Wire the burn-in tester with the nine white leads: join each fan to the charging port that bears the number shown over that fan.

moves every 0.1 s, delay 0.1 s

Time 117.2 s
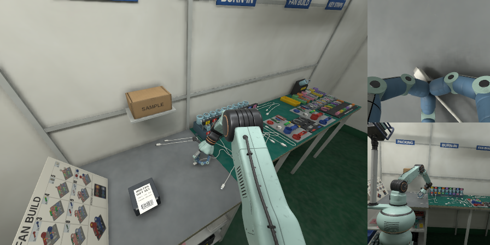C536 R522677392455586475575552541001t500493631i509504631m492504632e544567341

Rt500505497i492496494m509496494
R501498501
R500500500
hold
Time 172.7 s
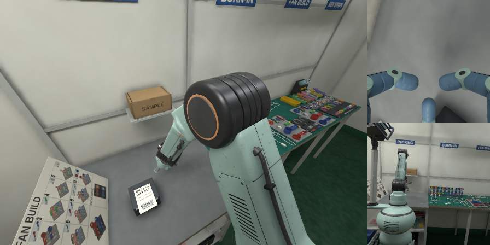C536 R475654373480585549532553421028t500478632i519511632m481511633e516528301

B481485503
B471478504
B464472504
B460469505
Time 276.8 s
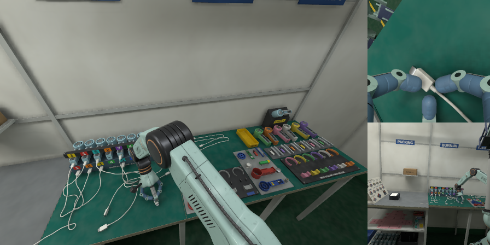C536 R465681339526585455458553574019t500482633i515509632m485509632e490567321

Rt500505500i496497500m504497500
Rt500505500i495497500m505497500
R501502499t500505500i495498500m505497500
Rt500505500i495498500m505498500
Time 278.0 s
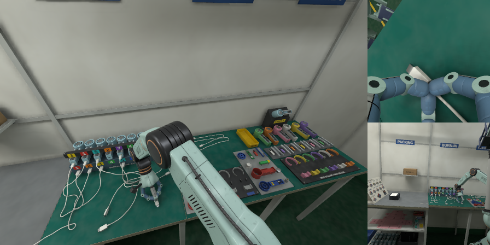C536 R465681339527585454458553574001t500492630i508504631m492504632e490567321

R496491507t500503498i493497495m507497495
R495486509t500504498i492496495m508496495
R495483508m508496494
R496485506
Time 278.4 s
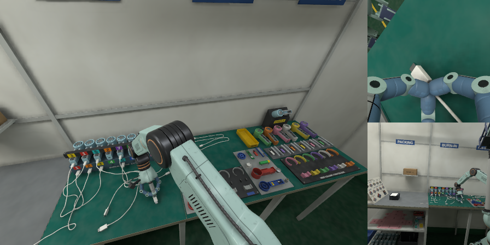C536 R463677342527585454458553574000t500493630i508504632m492504632e491567321

R498490504t500504498i492496494m509496494
R499495502
hold
hold
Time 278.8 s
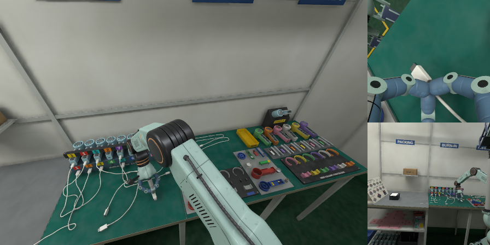C536 R462673344527585454458553574000t500493630i508504632m492504632e491566321

R500493500501498500500
R501486501503495500500
R503485503506490500500
R504488505509484499500
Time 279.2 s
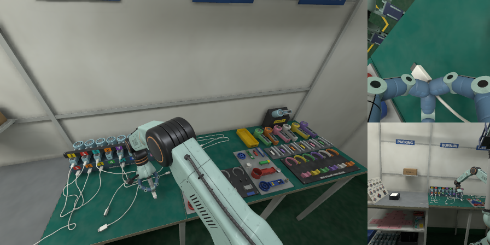C536 R463669344529586458454551573000t500493631i508504632m492504632e491563319

R503492507512478499500
R502494509513474500500
R500495510512472500500
R497495510512471500500
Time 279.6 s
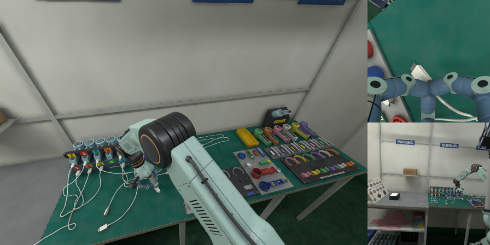C536 R464666348539591486431539561000t500493631i508504632m492504632e490555312

R495495509511470499500
R494494508509469499500
R493493506507469498500
R493493505507469497500
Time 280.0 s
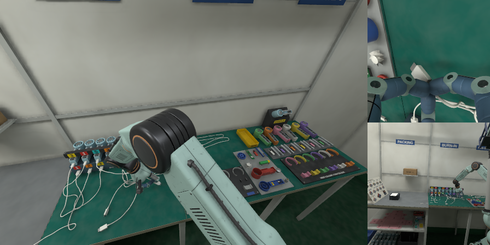C536 R462664353539591517410533529000t500493631i508504632m492504632e490548305

R494492505506469496500
R494492505505469494500
R495493506505469493500
R495494507505470492500
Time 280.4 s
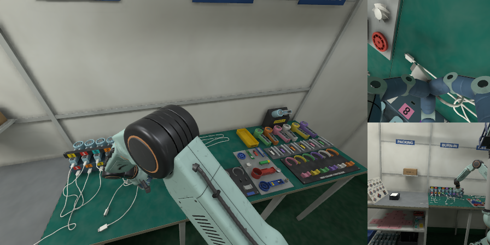C536 R459660356531586541409539488000t500493631i508504632m492504632e490543299

R495495508504470491500
R494497510504470490500
R493499513505470489500
R492501515505471488500
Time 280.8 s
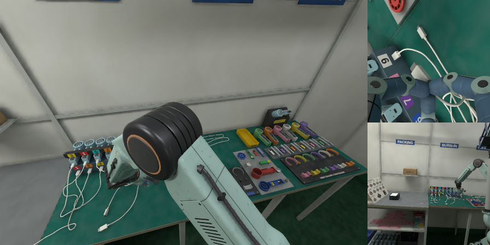C536 R457658360520579558429552453000t500493631i508504632m492504632e491540297

R490504516505471488500
R489507517505471488500
R488510517504471488500
R486513517504471487500
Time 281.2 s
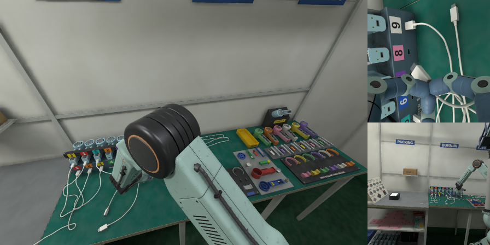C536 R452661368506573569466566433000t500493631i508504632m492504632e491542299

R485516518504472487500
R486521520503473488500
R487523522503477490500
R490522523502483492500
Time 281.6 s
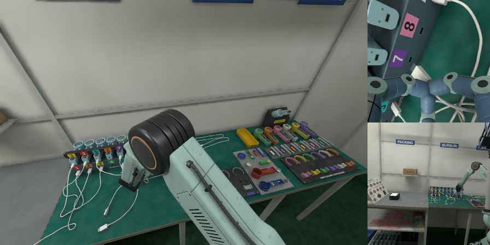C536 R445668376490570571508571430000t500493631i508504632m492504632e489548305

R493517520501490495500
R496511515501496498500
R498506507
R500502502
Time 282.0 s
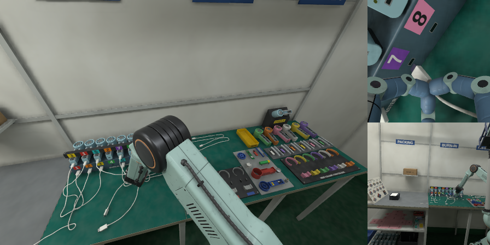C536 R443675383486570570522571434000t500493631i508504632m492504632e488556311

R500500500500500501500
hold
hold
R500500502501501501500
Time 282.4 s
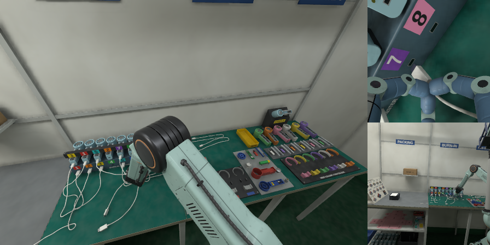C536 R443675383485570570522572434000t500493631i508504632m492504632e487557311

R500500503501501503500
R500501503501501503500
R501500502501502502500
R500500501
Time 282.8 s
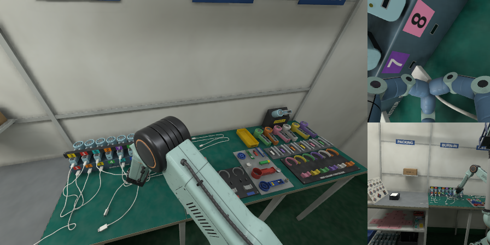C536 R443676385484568571518573434000t500493631i508504632m492504632e488557312

R500500500501500501500
hold
R500500500
hold
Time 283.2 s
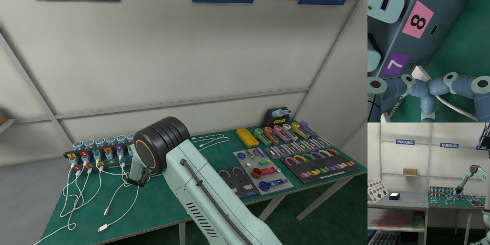C536 R443675385484567572517574435000t500493631i508504632m492504632e487558312

R499501500
R499501501
R498501502
R498502502
R499502502
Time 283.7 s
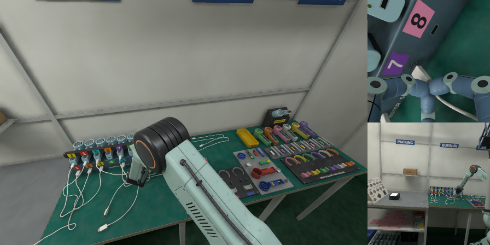C536 R442676385484567572517574435000t500493631i508504632m492504632e487558312

R499500503
hold
R500500503
R500500504
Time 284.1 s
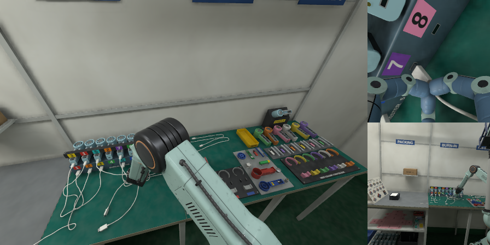C536 R442676386484567572517574435000t500494630i508504632m492504632e487559312

R499500505
R499500504500501499500
hold
R499500503500500500500
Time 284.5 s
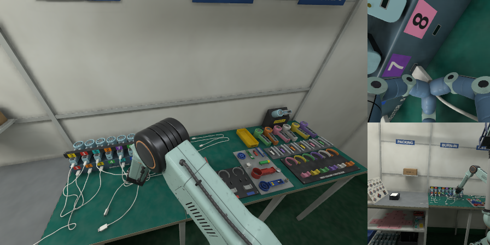C536 R442676387484568572517574435000t500494630i508505632m492505632e487559313

hold
hold
R500500505t500505497i489494492m510494492
R499500507t500507495i487492489m513492489
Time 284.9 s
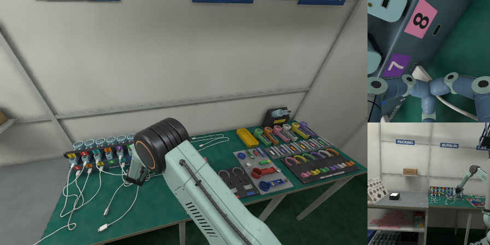C536 R442676386484568572517573434000t500494630i508505632m492505632e487559313

R498500508i486492489
R498500509t500507495
R498500510
R499501510
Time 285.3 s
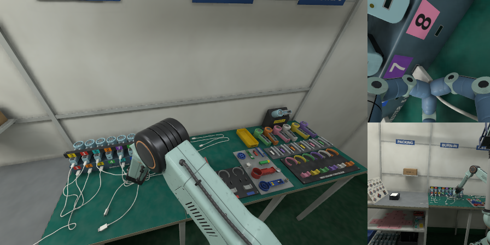C536 R441676388484568572518574435000t500495630i508505632m492505632e487559313

R498500510m514491489
R497500511
R497500511
hold
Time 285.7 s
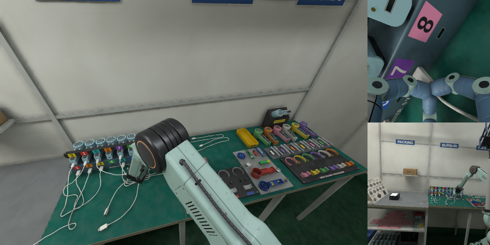C536 R441676389484568572518573434000t500496629i508506632m492506632e487560314

R498501508
R499501505
R499501503
R500501500
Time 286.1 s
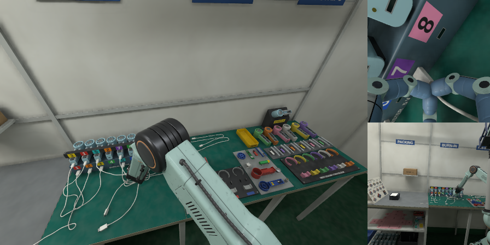C536 R441676389484568572518573434000t500495630i508506632m492506632e487560314

R500501499
R500501499
hold
hold
R500500500
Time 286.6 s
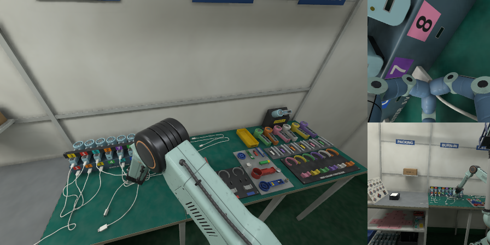C536 R441676388484568572517574435000t500494631i508504632m493504632e487559313

hold
R500500500501500500500t500507496i487493490m512493490
Rt500500499i495497495m505497495
R500500499503500501500t500492501i503502499m496502499
R500500499505500502500t500490502i506504500m493504500
R500500499507500502500t500491502i507505501m492505501
